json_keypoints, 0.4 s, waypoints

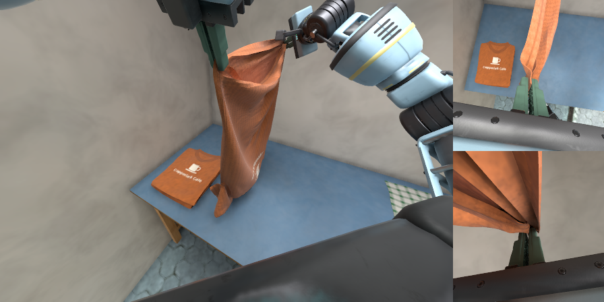R 679 -401 1399, 94 -16 -30, 34 31 89, 4. L 377 -81 1407, 44 -30 -85, -72 -68 -13, 4. Base. Head -14 40. Camera 90 -21 1453, 74 -19 -64, -25 -97 0
{"right": {"points": [566.4, -381.7, 1435.4, 675.0, -405.1, 1388.7, 683.1, -397.7, 1409.6]}, "left": {"points": [323.8, -44.4, 1508.5, 367.9, -88.8, 1405.4, 385.2, -72.5, 1408.5]}, "base": [0.0, 0.0, 0.000], "head": [-0.249, 0.700]}

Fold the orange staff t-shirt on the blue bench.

{"right": {"points": [584.4, -365.3, 1473.9, 694.7, -387.8, 1430.3, 702.6, -380.6, 1454.7]}, "left": {"points": [344.1, -17.3, 1549.2, 385.9, -70.4, 1449.1, 405.4, -51.9, 1451.1]}}
